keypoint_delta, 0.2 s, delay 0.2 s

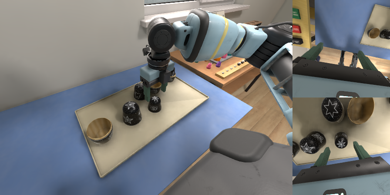R 37 305 329, 0 100 0, 77 0 63, 74. L -327 71 9, 0 100 0, 83 0 56, 110. Base. Head -34 45. Camera 397, 0 71 71, 100 0 0

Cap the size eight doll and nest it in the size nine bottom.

R500518500500501500500501500 L500500500 B500500500
